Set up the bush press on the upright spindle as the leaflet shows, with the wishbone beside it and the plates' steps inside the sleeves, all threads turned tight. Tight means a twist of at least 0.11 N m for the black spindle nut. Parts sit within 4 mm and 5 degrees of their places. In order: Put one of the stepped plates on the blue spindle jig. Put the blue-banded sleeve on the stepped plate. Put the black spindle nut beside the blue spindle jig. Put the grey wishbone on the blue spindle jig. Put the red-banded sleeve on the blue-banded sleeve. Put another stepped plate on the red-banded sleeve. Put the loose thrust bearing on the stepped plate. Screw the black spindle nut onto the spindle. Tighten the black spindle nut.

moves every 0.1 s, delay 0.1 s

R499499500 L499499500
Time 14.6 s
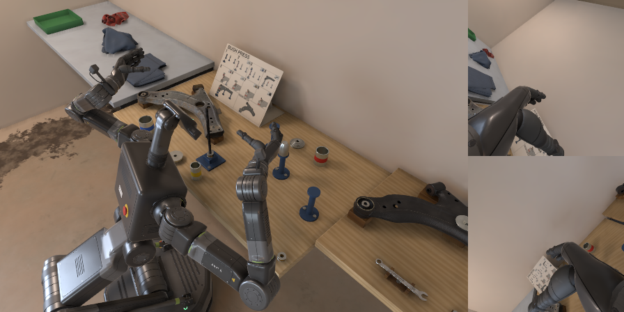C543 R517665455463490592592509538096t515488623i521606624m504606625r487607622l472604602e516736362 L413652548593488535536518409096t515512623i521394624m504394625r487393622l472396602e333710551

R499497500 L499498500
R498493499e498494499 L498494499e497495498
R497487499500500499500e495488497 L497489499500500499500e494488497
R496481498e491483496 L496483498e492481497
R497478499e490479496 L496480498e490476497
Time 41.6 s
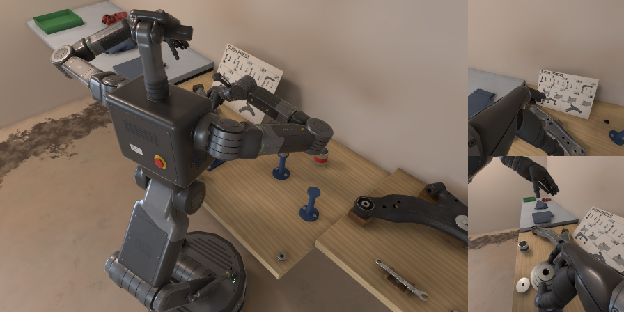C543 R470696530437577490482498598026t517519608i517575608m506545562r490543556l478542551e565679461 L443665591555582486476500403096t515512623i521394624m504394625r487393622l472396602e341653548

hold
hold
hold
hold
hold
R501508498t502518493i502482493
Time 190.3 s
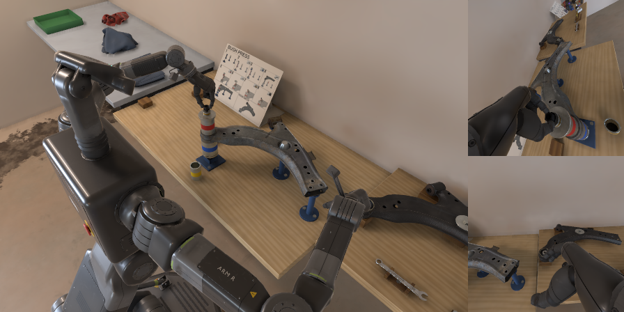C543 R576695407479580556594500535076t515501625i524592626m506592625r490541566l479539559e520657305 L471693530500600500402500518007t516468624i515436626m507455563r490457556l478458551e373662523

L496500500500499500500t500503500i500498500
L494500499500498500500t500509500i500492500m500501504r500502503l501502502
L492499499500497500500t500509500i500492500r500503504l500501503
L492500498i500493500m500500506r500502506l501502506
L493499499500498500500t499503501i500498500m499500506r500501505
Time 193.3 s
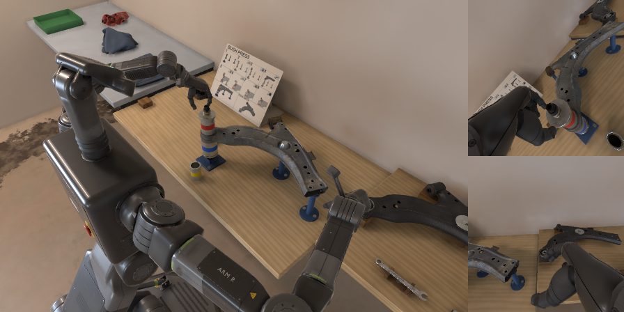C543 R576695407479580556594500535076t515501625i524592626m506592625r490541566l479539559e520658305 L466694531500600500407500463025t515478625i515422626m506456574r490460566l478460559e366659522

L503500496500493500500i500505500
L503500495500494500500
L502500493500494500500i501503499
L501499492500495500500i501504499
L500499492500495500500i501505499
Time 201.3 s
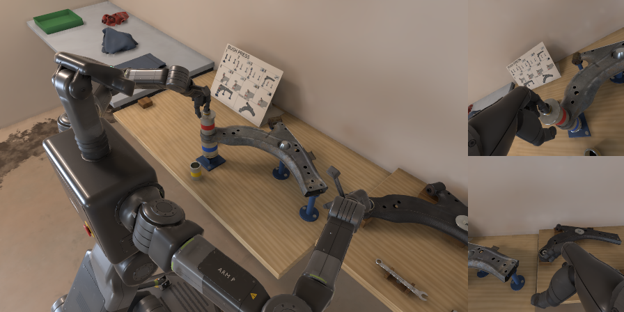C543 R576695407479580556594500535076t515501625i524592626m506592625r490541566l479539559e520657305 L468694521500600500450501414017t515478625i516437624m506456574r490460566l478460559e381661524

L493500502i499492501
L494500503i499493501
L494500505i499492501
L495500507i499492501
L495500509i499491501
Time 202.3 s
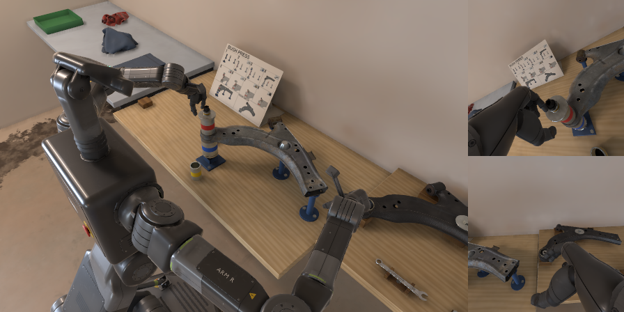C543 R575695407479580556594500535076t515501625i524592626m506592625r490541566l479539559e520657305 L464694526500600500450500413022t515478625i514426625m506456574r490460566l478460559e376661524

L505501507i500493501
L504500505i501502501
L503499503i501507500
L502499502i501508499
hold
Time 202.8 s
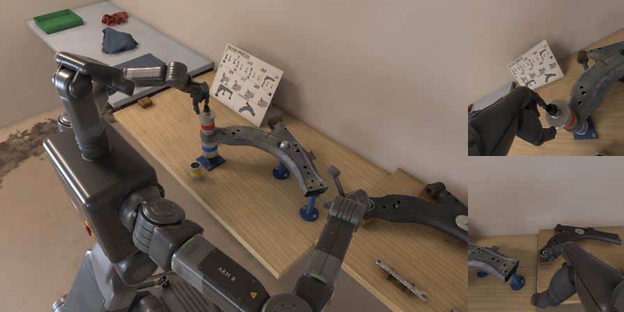C543 R576695407479580556594500535076t515501625i524592626m506592625r490541566l479539559e520657305 L467695528500600500450500414024t515479625i515424626m506456574r490460566l478460559e377661524

hold
Li500502500
hold
L500499499
L502498499i500502500
L504498499
L505498498
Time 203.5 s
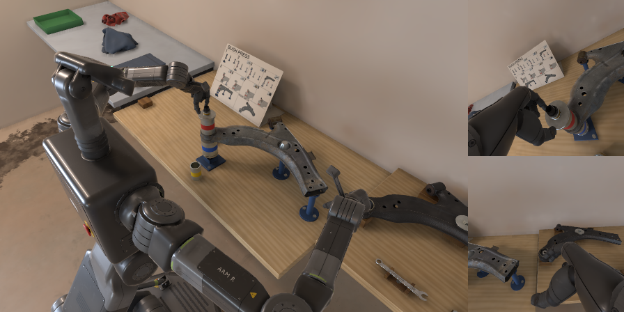C543 R576695407479580556594500535076t515501625i524592626m506592625r490541566l479539559e520657305 L468694528500600500450500413022t515478625i515427626m506456574r490460566l478460559e379661524

L505498496
L505499495i501503500
L505499494i501504499
L503499493i501505499
L502499492i501506499e505498500
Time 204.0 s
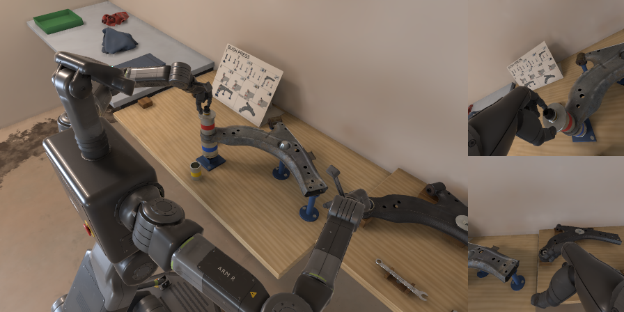C543 R576695408479580556594500535076t515501625i524592626m506592625r490541566l479539559e520657305 L470694526500600500450500413023t515478625i514424626m506456574r490460566l478460559e381661524

L500499491i501508499e503497500
L499499491
L498499491i501510499
L496499492i501512499
L494499492i501513498
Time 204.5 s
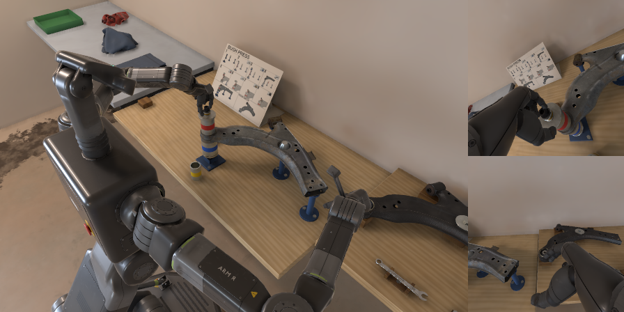C543 R576695407479580556594500535076t515501625i524592626m506592625r490541566l479539559e520657305 L471694523500600500449501414023t515478625i515424626m506456574r490460566l478460559e383661524

L492500494
L491500497i500507498
L492500500i499500500
L493500501i499494501
L494500501i499493502
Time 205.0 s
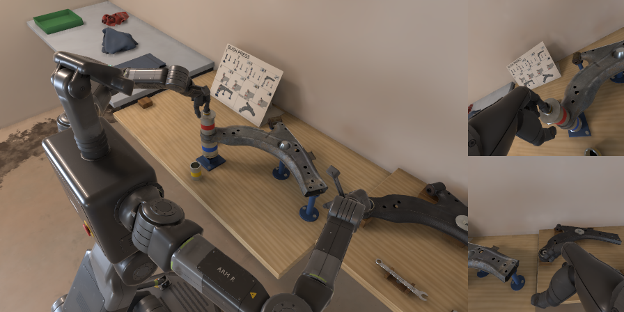C543 R576695407479580556594500535076t515501625i524592626m506592625r490541566l479539559e520657305 L467694521500600500450500414018t515478625i516434624m506456574r490460566l478460559e380661524

L494499503i499493501
L494500505i499493501
L494500507
L495501508i498492501
L496501509i498491501
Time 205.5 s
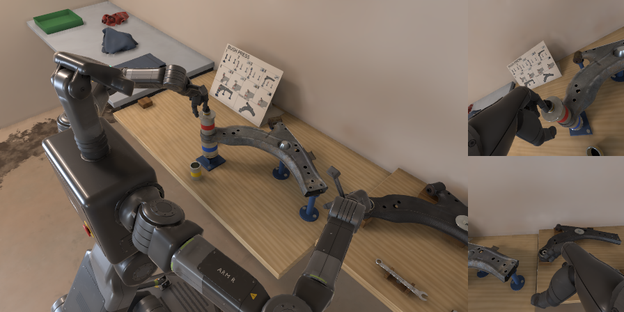C543 R576695407479580556594500535076t515501625i524592626m506592625r490541566l479539559e520657305 L465694522500600500449501414019t515478625i516433625m506456574r490460566l478460559e378661524

L498501510i498489501
L499501510i498488501
L501501510i498487501
L503501509i499487501
L504501508i499489501
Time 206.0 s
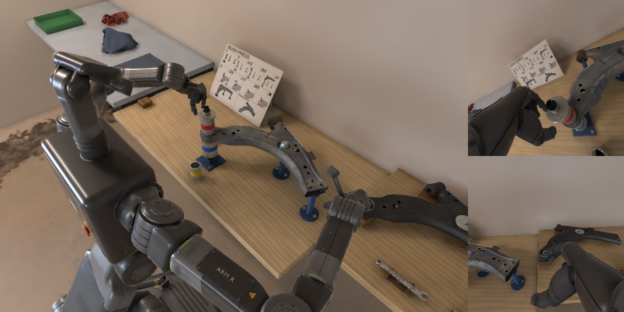C543 R575695407479580556594500535076t515501625i524592626m506592625r490541566l479539559e520657305 L465694526500600500450500413024t515478625i514423625m506456574r490460566l478460559e376661524

L505500505i500496501
L504499504i501505500
L504499502i501508500
L504499501i501507499
L505500499
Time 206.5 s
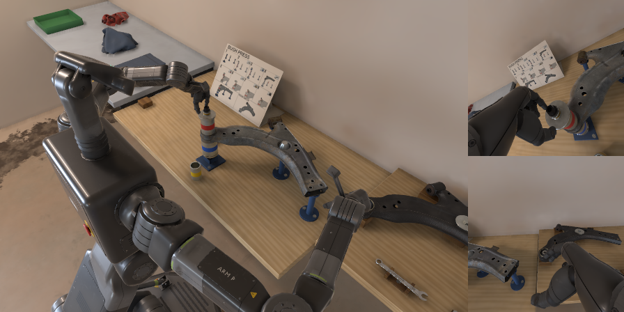C543 R576695407479580556594500535076t515501625i524592626m506592625r490541566l479539559e520657305 L467694528500600500450500414023t515479625i515425626m506456574r490460566l478460559e378661524

L505500498i500503500
L505499496
L504499494i501504500
L502499494i501505499
L501499493
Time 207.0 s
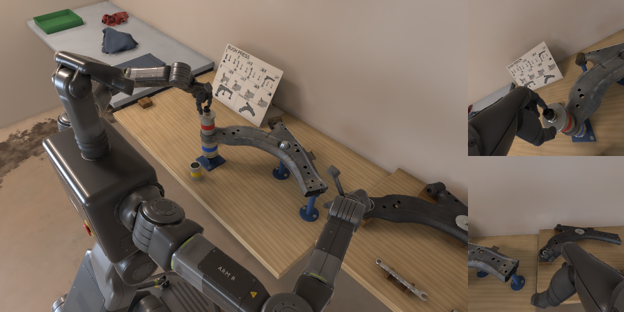C543 R576695407479580556594500535076t515501625i524592626m506592625r490541566l479539559e520657305 L470694526500600500450500414023t515479625i515424626m506456574r490460566l478460559e381661524

L500499493i501507499
L499499492i501508499
L498500492i501510499
L497500491i501511498
L495500492
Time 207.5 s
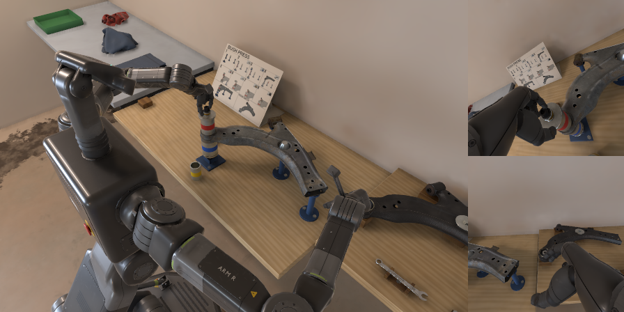C543 R576695407479580556594500535076t515501625i524592626m506592625r490541566l479539559e520657305 L471695523500600500450501414024t515479625i515423626m506456574r490460566l478460559e382661524

L494499493i500513498
L492499496
L491499498
L492500500i499497501
L493500501i499494501
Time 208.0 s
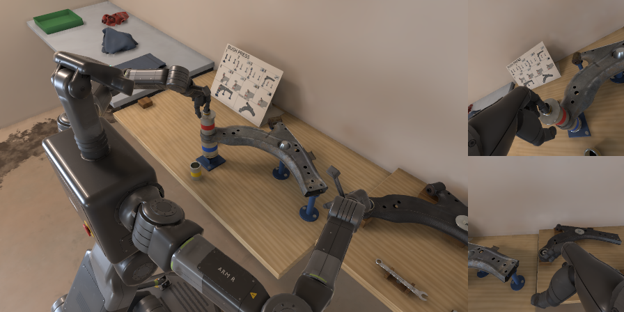C543 R576695407479580556594500535076t515501625i524592626m506592625r490541566l479539559e520657305 L468694521500600500450500414018t515479625i516435624m506456574r490460566l478460559e381661524

L494500502i499494501
L494499504i499493501
L494500506i499493501
L494500508i499492501
L495500509i499491501
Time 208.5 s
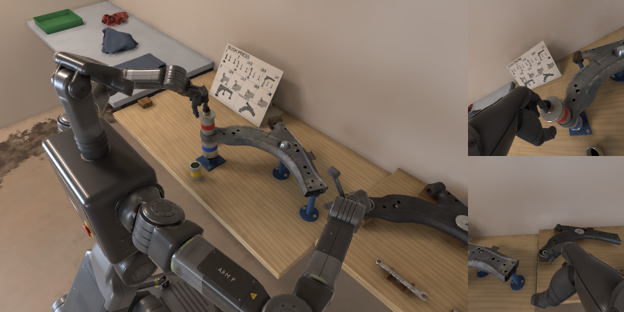C543 R576695407479580556594500535076t515501625i524592626m506592625r490541566l479539559e520657305 L466694522500600500449500414019t515478625i516433625m506456574r490460566l478460559e378661524

L497501509i499490501e496496500
L499501509i498488501
L500501509i498487501
L502501510i498486502
L504501509i499486501
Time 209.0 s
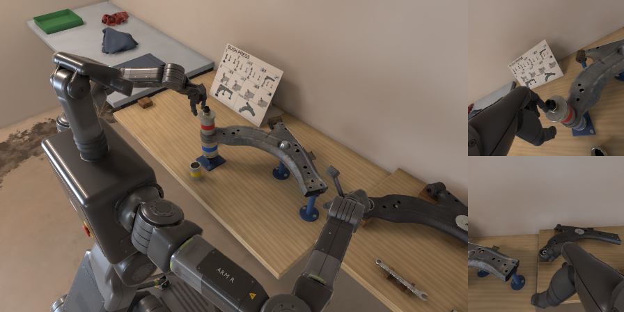C543 R575695407479580556594500535076t515501625i524592626m506592625r490541566l479539559e520657305 L464694525500600501450500413020t515478625i515430625m506456574r490460566l478460559e376660524

L505501507
L505500505i501500500
L504499503i501507500
L503499502i501508500
Li500506500
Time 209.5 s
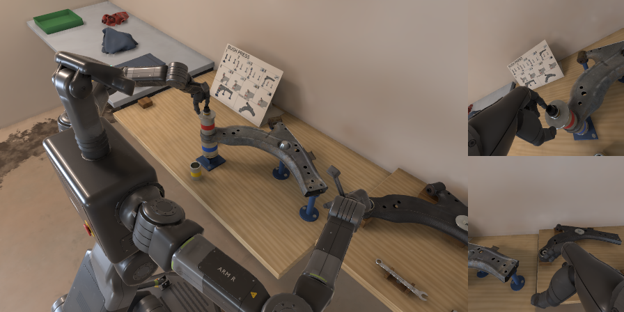C543 R576695407479580556594500535076t515501625i524592626m506592625r490541566l479539559e520657305 L467695528500600500450500414023t515479625i515424626m506456574r490460566l478460559e378660524

hold
Li500503500
Li500503499
hold
L501499499
L503499498
L505499497i501502500
L505499495i501503500
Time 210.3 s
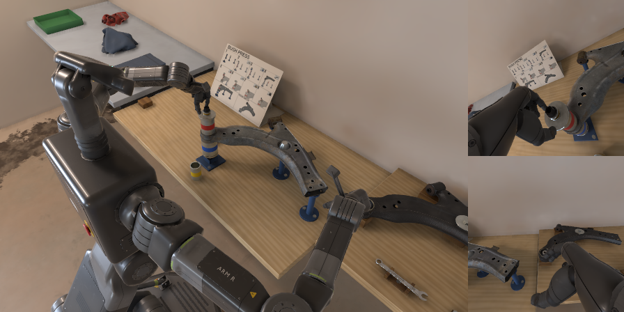C543 R576695408479580556594500535076t515501625i524592626m506592625r490541566l479539559e520657305 L468695528500600500450500413022t515478625i514427625m506456574r490460566l478460559e379661524

L505499494
L505499493
L503499492
L502499491i502507499
L500499491i502508499
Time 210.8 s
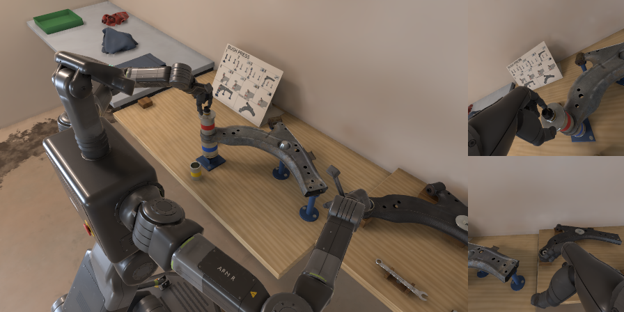C543 R576695408479580556594500535076t515501625i524592626m506592625r490541566l479539559e520657305 L470695526500600500450500413024t515478625i514423626m506456574r490460566l478460559e382661524

L499500491i502510499
L497500491i501511498
L495500492i500512498
L493499494i500511498
L492499496i499507499
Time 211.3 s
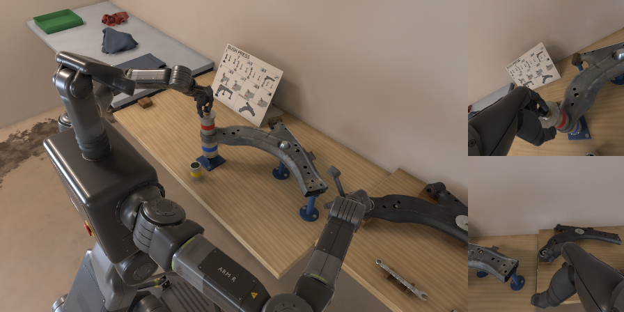C543 R576695407479580556594500535076t515501625i524592626m506592625r490541566l479539559e520657305 L470695522500600500449500414020t515478625i516431625m506456574r490460566l478460559e382661524

L492499498
L493500499i499497501
L493500501i499494501
L494500502i499494501
L494499504i499494501
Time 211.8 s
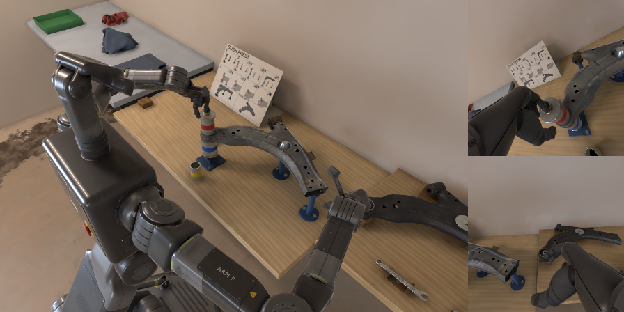C543 R576695407479580556594500535076t515501625i524592626m506592625r490541566l479539559e520657305 L467695521500600500450500414019t515478625i516433625m506456574r490460566l478460559e379661524

L494500506i499493501
L494500508i499492501
L495501509
L497501509i498490501
L499501509i498489501
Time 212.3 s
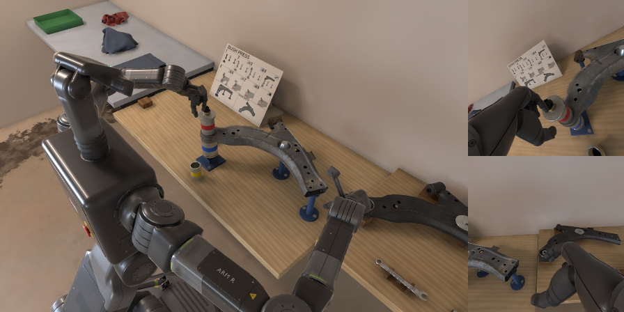C543 R575695407479580556594500535076t515501625i524592626m506592625r490541566l479539559e520657305 L465695523500600500449501414019t515478625i516433625m506456574r490460566l478460559e377661524

L501501509i498488501
L502501509i499487501
L503501509i499487501
L505501507
L505500505i500498500
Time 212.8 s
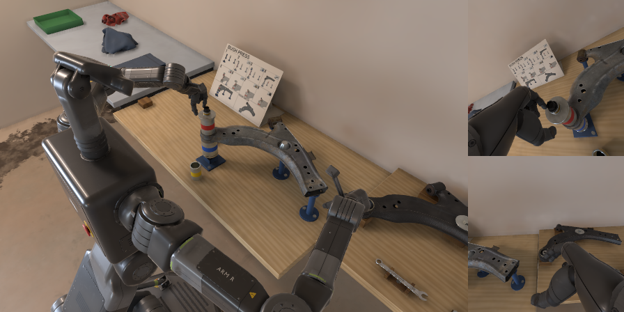C543 R576695407479580556594500535076t515501625i524592626m506592625r490541566l479539559e520657305 L465695527500600500450500413025t515478625i514420626m506456574r490460566l478460559e377661524

L505499503i501506500
L505499502i501508500
L505499500
L504499499
L504499497i500503500
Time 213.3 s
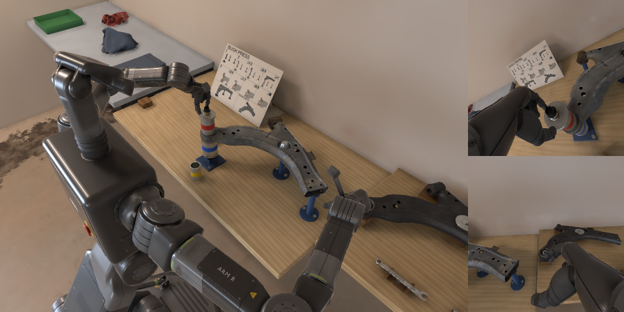C543 R576695407479580556594500535076t515501625i524592626m506592625r490541566l479539559e520657305 L468695528500600500450500413023t515479625i514425626m506456574r490460566l478460559e379661524

L504499495i501503499
L504499494i501504499
L503499493i501506499
L501500493
L500500492i501507499
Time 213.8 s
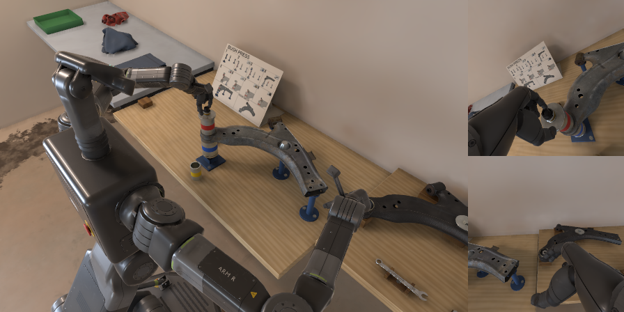C543 R576695407479580556594500535076t515501625i524592626m506592625r490541566l479539559e520657305 L470695526500600500450501413024t515479625i515424626m506456574r490460566l478460559e382662524

L498500492i501508499
L497500491i501510499e501497500
L496500491i501511499
L494500492i500512498
L493500494i500512498
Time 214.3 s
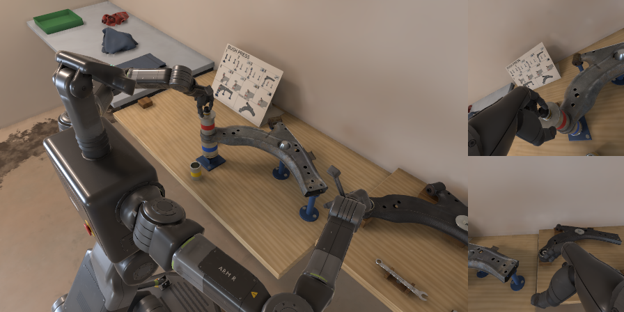C543 R576695407479580556594500535076t515501625i524592626m506592625r490541566l479539559e520657305 L471695522501600500449501414022t515479625i516426626m506456574r490460566l478460559e382661524

L492499497
L492499499i499502500
L492500500i499495501
L493500502i499493501
L494500503
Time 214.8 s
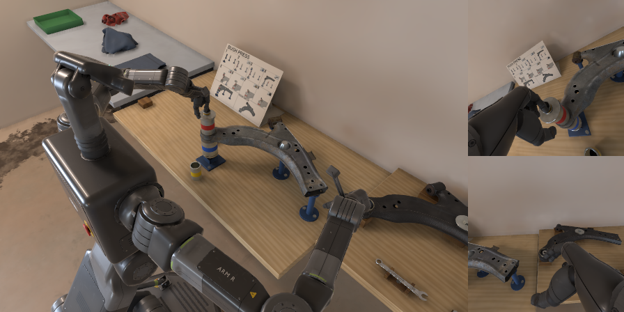C543 R576695407479580556594500535076t515501625i524592626m506592625r490541566l479539559e520657305 L467695521500600500450500414019t515478625i516433624m506456574r490460566l478460559e380661524

L494500505i499493501
L494500506i499492501
L495500508i499491501
L496500509
L497501510i498489502
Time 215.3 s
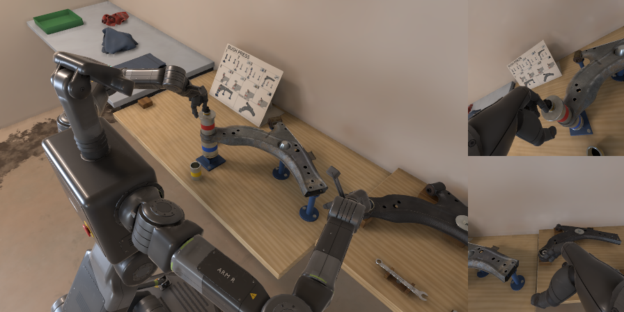C543 R576695407479580556594500535076t515501625i524592626m506592625r490541566l479539559e520657305 L465695523500600500449501414019t515478625i516433624m506456574r490460566l478460559e377661524

L499501510i498488502
L501501509i498487502
L503501509i499487501
L505501508
L505501506
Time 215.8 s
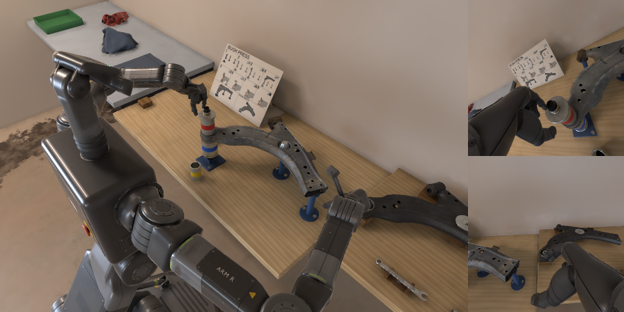C543 R576695407479580556594500535076t515501625i524592626m506592625r490541566l479539559e520657305 L465695527500600500450500413025t515478625i514420626m506456574r490460566l478460559e376661524

L504500504i500504500
L504499502i501507499
L504499501i501507499
hold
Li500503500
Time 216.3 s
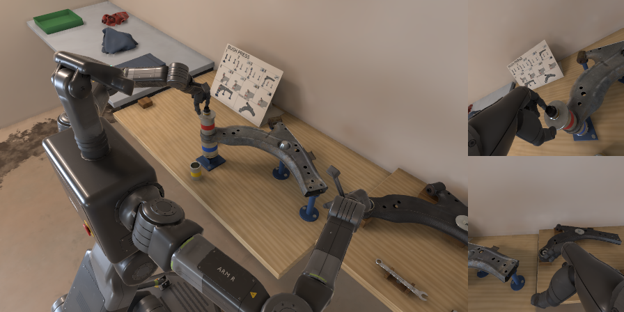C543 R576695407479580556594500535076t515501625i524592626m506592625r490541566l479539559e520657305 L468695528500600500450500414023t515479625i515426625m506456574r490460566l478460559e378661524

hold
Li500503500
hold
Li501503500
hold
L502499498i501504500
L504499497
L505499495
L505499494i501505499
L504499493
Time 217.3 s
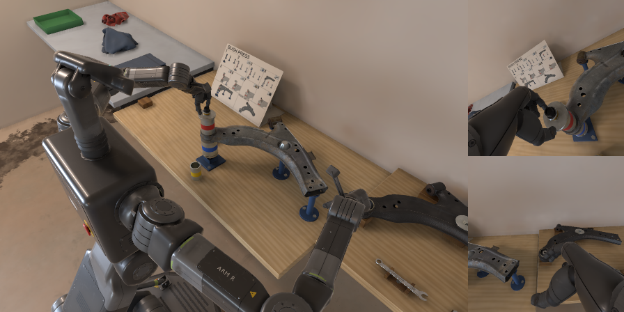C543 R576695408479580556594500535076t515501625i524592626m506592625r490541566l479539559e520657305 L469695527500600500450500413023t515479625i515425626m506456574r490460566l478460559e380661524

L503500492
L501499491i501508499
L500499491i501509498
L499499491i501511498
L498500491i501512498
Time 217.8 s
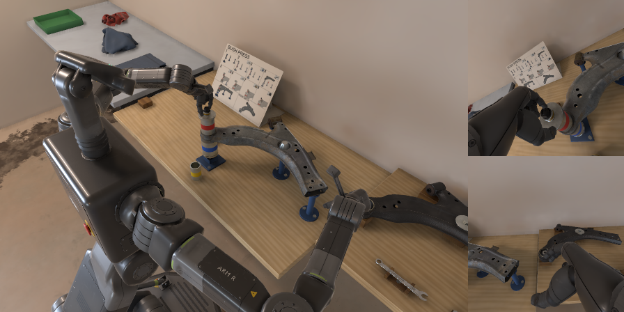C543 R576695408479580556594500535076t515501625i524592626m506592625r490541566l479539559e520657305 L470695525500600500450501413024t515478625i515422626m506456574r490460566l478460559e382662524

L496500491i501514498
L494500491i501516498
L493500491i502519498
L491500492i502522497
L490500493i502525496
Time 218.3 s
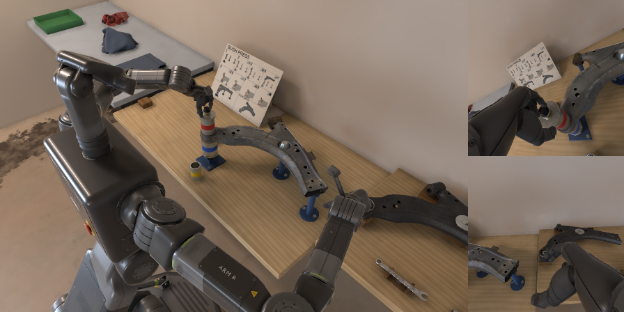C543 R576695408479580556594500535076t515501625i524592626m506592625r490541566l479539559e519657305 L470695523501600501450501414027t515479625i515417626m506456574r490460566l478460559e381662524

L498498499500500500500i501528495
Li501531495
Li502532494
Li502530493
Li502530492
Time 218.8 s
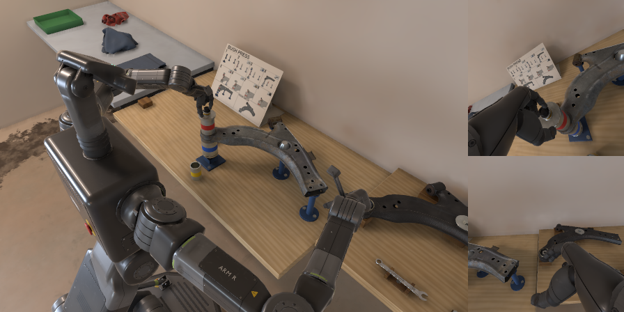C543 R576695408479580556594500535076t515501625i524592626m506592625r490541566l479539559e519657305 L470695523501600501449502414025t515479625i516421626m506456574r490460566l478460559e382662524

Li502531492
L495499496i503531492
L500500499i504531491
L506501502i504532491
L506502505500495501500i504526491
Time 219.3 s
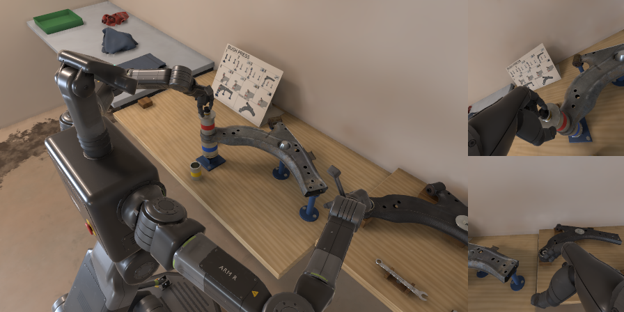C543 R576695407479580556594500535076t515501625i524592626m506592625r490541566l479539559e519657305 L472695523501600501449501414014t515478625i516443621m506456574r490460566l478460559e383662524

L507501510500490500500t500498500i498489505
L504501513500486500500i497480508
L500500513500483500500i497479507
L495499510500482500500i498487503
L492499508500481500500i499494501
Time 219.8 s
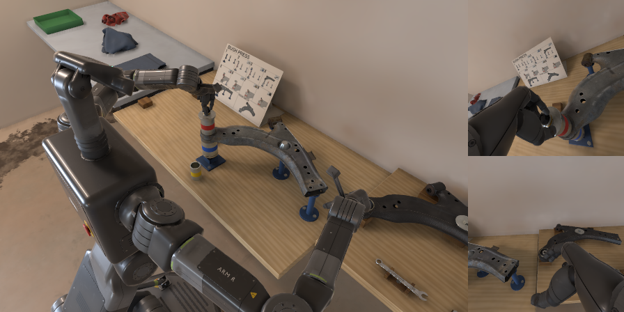C543 R576695407479580556594500535076t515501625i524592626m506592625r490541566l479539559e520657305 L474696528500600501467501405017t515477625i515433625m506456574r490460566l478460559e390663524

L492498506500484500500
L493499504499488501500
L495499502499493501500
L498499501500497500500
hold
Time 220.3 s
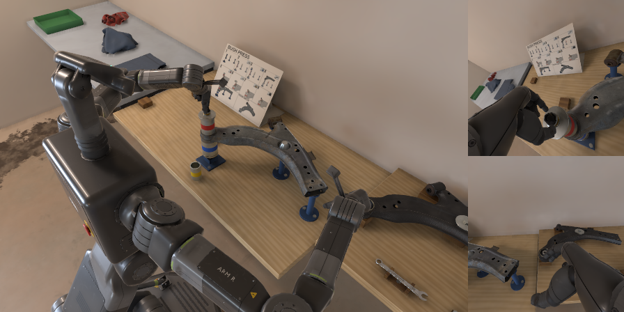C543 R576695407479580556594500535076t515501625i524592626m506592625r490541566l479539559e520657305 L471696530500600500488500401019t515477625i515430626m506456574r490460566l478460559e392663523

hold
hold
Lt500493500i500506500
hold
Lt500493500i500506500
Lt500494500i501506500
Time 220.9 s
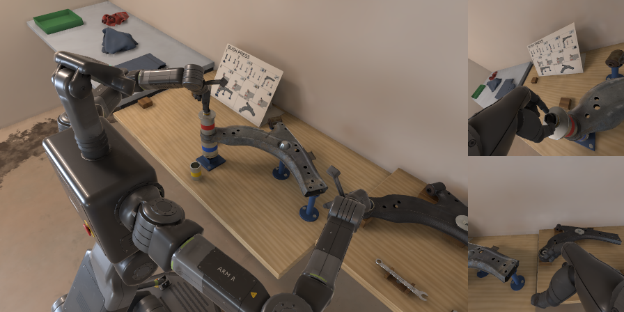C543 R576695407479580556594500535076t515501625i524592626m506592625r490541566l479539559e520657305 L471696530500600500488500401010t515471625i515435626m506456574r490460566l478460559e392663523

Lt500499500i501506500
Lt500500499i501507500
Lt501492498i501506498
Lt502480494i503516494m500500497r500499498l501500498
Lt503469488i504525488r500500497
Lt504466485i505529485m500500497l501500497
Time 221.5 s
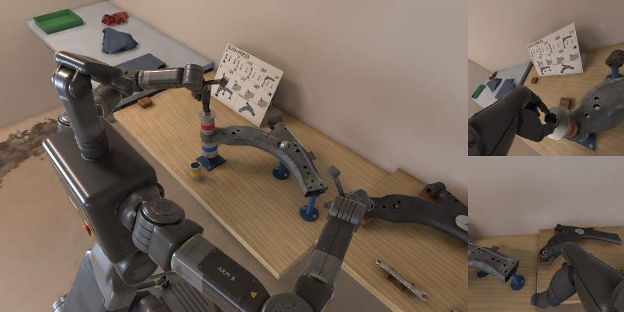C543 R576695407479580556594500535076t515501625i524592626m506592625r490541566l479539559e520657305 L471696530500600500488500401006t515469625i517440626m506456573r490460565l479460558e392663523

Lt504467486m500500497r500500497
Lm500500497r500500497l500500498
Lm500500497r500500497l500500498
Lm500500497r500500497l500500498
hold
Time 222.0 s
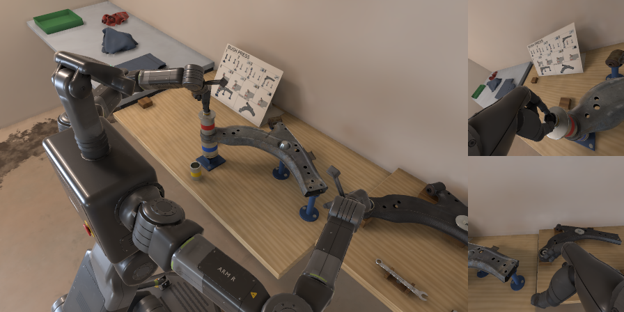C543 R576695407479580556594500535076t515501625i524592626m506592625r490541566l479539559e520657305 L471696530500600500488500401005t515468625i516441625m506456567r490460560l479460554e392663523

L499499500500501500500m500500497r500499497l500499498
L499499500500506500500
L498499500500512500500m500500497l500499498e488497501
L498499500500517500500
L499499500500518500500m500499498r500499499l500499499
L499499500500518500500
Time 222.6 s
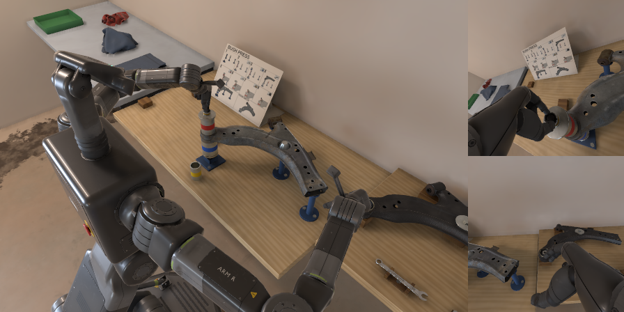C543 R576695407479580556594500535076t515501625i524592626m506592625r490541566l479539559e520657305 L471696530499600500472500404005t517468625i516441625m507456564r490459557l478459552e387662524

L499499500500518499500
L499499500500518499500t500468486r499499499
L500499500500518499500
L500499500500518500500t496469486i506530485r500499499
L500499500500519500500
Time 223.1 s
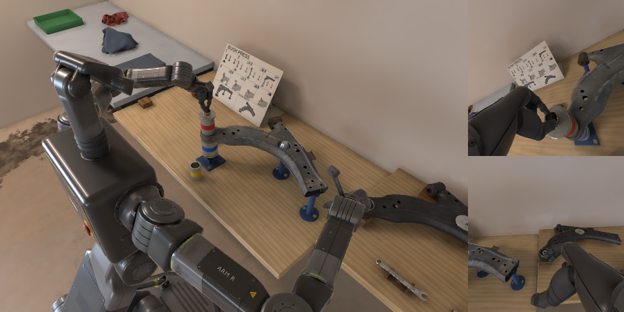C543 R576695407479580556594500535076t515501625i524592626m506592625r490541566l479539559e520657305 L471696530500600500445500417005t521467625i516440625m507455563r490458556l478458551e379662524

L500499500500518500500e487497499
L500499499499518500500t494469486
L500499499499514499500
L500499499500510499500t492469487
L500499499500507500500
